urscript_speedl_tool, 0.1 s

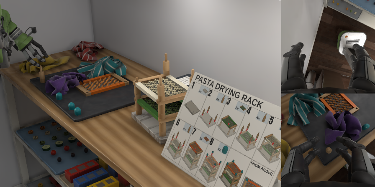R -501 685 1977, 61 79 -2, -3 0 -100, 42, tips 18 -29 147, 18 29 147, -18 29 147, -18 -29 147. L -947 736 1898, 0 100 0, 81 0 -58, 126, tips 18 74 147, 18 -74 147, -18 -74 147, -18 74 147. Base. Camera 803, -2 41 91, 100 5 0

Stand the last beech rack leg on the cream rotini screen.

speedl(in_tool([0.002, 0.000, 0.006, 0.00, 0.00, 0.00]), a=5) # right
rq_move(170) # right
set_thumb([0.000, 0.000, 0.000]) # right
set_index([0.000, 0.000, 0.000]) # right
set_middle([0.000, 0.000, 0.000]) # right
set_ring([0.000, 0.000, 0.000]) # right
speedl(in_tool([0.000, 0.000, 0.000, 0.00, 0.00, 0.00]), a=5) # left
rq_move(0) # left
set_thumb([0.000, 0.000, 0.000]) # left
set_index([0.000, 0.000, 0.000]) # left
set_middle([0.000, 0.000, 0.000]) # left
set_ring([0.000, 0.000, 0.000]) # left
set_base([0.000, 0.000, 0.00])
